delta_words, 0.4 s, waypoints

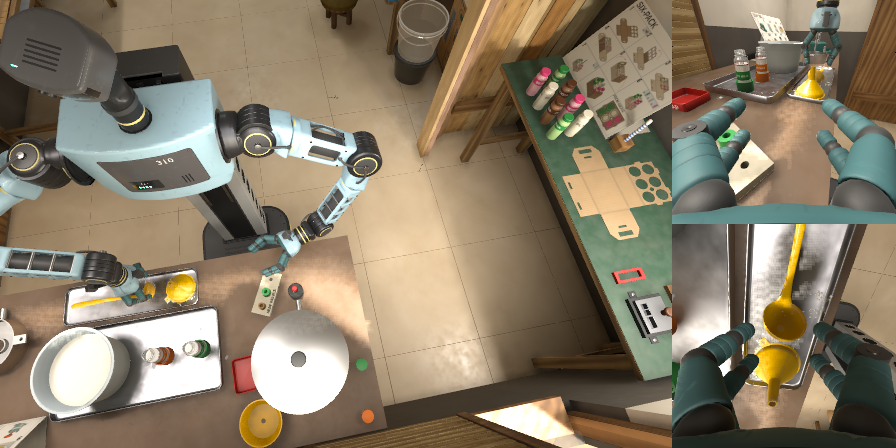R -589 1099 215, -4 100 -2, -35 0 94, 56, tips 19 -36 131, 19 36 131, -19 36 131, -19 -36 131. L -231 1103 302, -84 9 -53, -53 -1 85, 73, tips 19 44 131, 19 -45 131, -19 -44 131, -19 44 131. Base. Camera 1192, 0 93 36, 100 0 0

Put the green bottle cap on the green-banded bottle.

R right 0 open 1t500500500i500500499m500500500r500500500 L right 110 up 17 near 25 tipaway 3 ccw 9 tipright 4 close 8t500499500i500501500m500501500r500499500 B500500500
